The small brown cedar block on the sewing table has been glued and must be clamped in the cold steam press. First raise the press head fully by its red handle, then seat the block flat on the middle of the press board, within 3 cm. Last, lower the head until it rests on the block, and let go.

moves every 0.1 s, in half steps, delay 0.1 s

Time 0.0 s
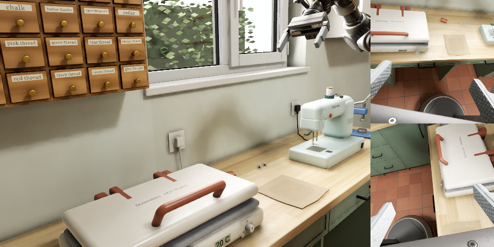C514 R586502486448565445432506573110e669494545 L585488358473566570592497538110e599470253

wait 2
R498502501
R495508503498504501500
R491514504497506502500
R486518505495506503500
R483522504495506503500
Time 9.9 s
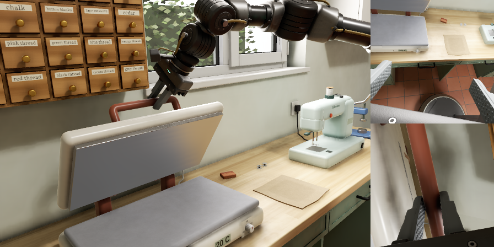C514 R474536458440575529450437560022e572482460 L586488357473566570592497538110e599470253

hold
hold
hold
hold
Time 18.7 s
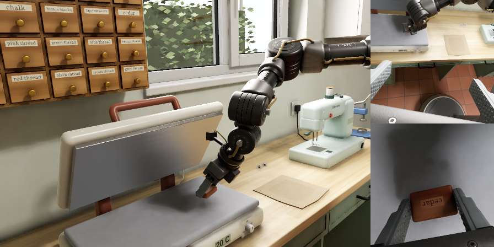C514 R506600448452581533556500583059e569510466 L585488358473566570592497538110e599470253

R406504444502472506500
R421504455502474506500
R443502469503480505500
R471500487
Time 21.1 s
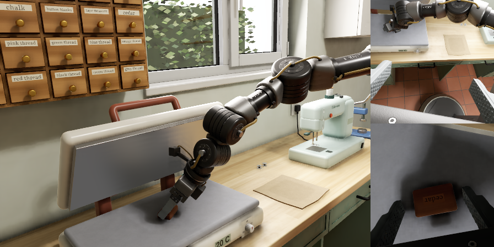C514 R482605437443579522534499594082e569521451 L585488358473566570592497538110e599470253

R544406459514480492495
R543404457516478491489
R539400462517478493500
R535398470519478492493
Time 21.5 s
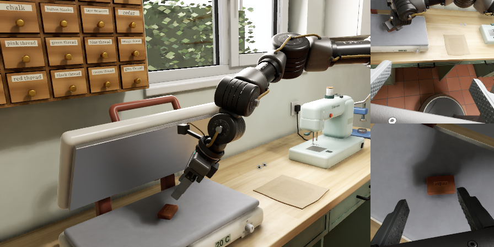C514 R491586429443579521520489597068e568504455 L585488358473566570592497538110e599470253

R528392480517476490500
R520390493517474490494e516412498
R509386506519474492500e521410502
R501388519520472490495
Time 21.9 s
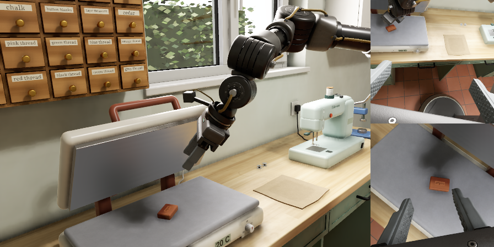C514 R497564425443580521502475597055e571487455 L585488358473566570592497538110e599470253

R492396533521470488500
R482404547522470489497
R474418560522470489500
R465430572520470490500
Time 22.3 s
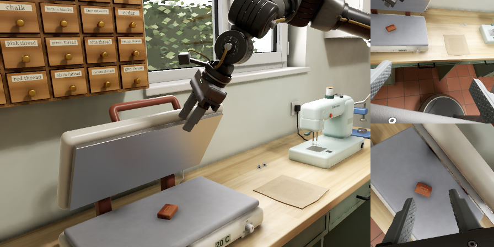C514 R496542431445580522480462590047e576472457 L585488358473566570592497538110e599470253

R458444582520470490500
R450460588520468490500
R444484584520472490500
R442510573517476493500
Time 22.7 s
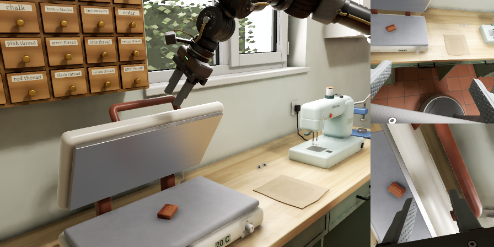C514 R487530447446581521458452577047e578467461 L585488358473566570592497538110e599470253

R447530550512482496500
R458540527e476560483
R469542515503498500500e478564484
R478536511
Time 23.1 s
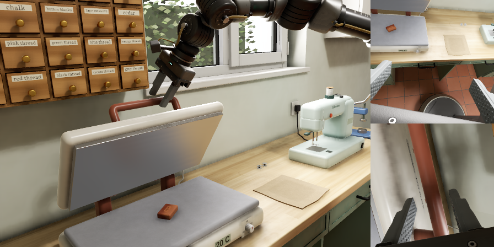C514 R477534459446582521446448566047e574476458 L585488358473566570592497538110e599470253

R488520504
hold
hold
R501498502500498500467
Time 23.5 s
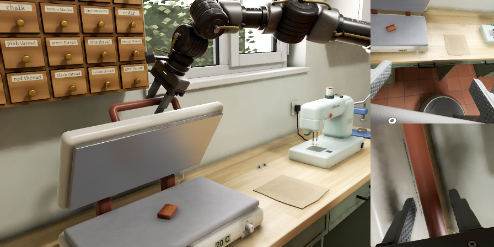C514 R474539460446582522447447566047e572483455 L585488358473566570592497538110e599470253

hold
R500500500500500500500
hold
hold
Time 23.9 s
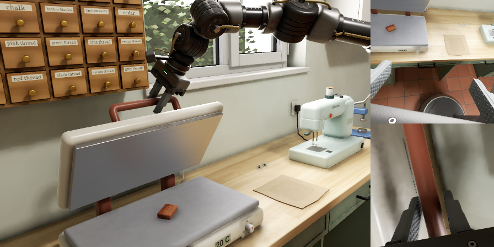C514 R474539460446582522446447565025e572483456 L585488358473566570592497538110e599470253

hold
hold
hold
R511506487499500498490
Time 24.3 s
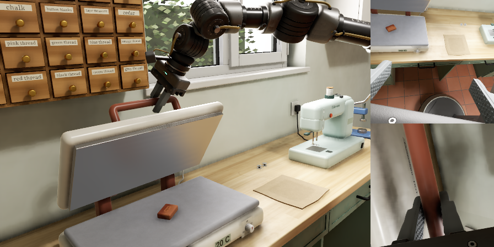C514 R474539460446582522446447566022e572483456 L585488358473566570592497538110e599470253

R523514471496500498500
R541526451493500493500
R552536438491500491500
R557546432490500490500
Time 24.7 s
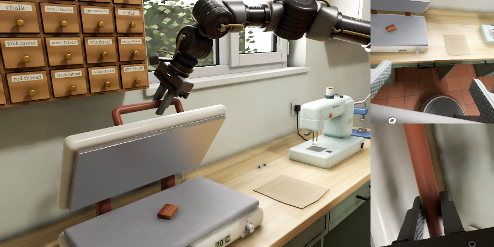C514 R477541456447582521446448567022e573480459 L585488359473566570592497538110e598470253

R558554429487500489500
R556560433486498488500
R551564437487498489500
R550568440487500489500
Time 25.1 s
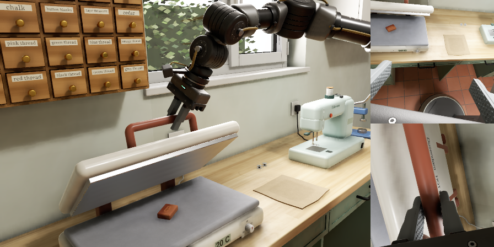C514 R488550443451586516443455569022e573481463 L585488358473566570592497538110e599470253

R547572442487500489500
R543578447487500489500
R540580452487500489500
R536582457487500489500
